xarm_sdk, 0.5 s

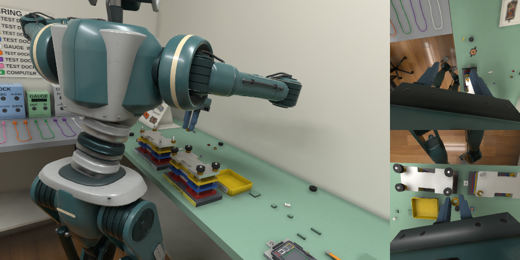R 294 -123 1007, -24 6 -97, 26 97 0, 19. L 400 308 1128, 1 1 -100, 64 -77 0, 72. Base. Camera -527 -470 1269, 89 35 -29, 39 -91 11
right.set_servo_cartesian([294.3, -123.3, 1007.2, 180.0, -14.4, 165.1])
right.set_gripper_position(146)
left.set_servo_cartesian([399.9, 308.3, 1127.7, -180.0, -0.6, 39.5])
left.set_gripper_position(560)
base.move(0.0, 0.0, 0.0)

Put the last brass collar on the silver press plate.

right.set_servo_cartesian([290.6, -24.7, 1002.5, 179.7, -15.9, 179.4])
right.set_gripper_position(0)
left.set_servo_cartesian([399.8, 308.5, 1127.6, -180.1, -0.5, 39.5])
base.move(0.0, -0.1, 0.0)
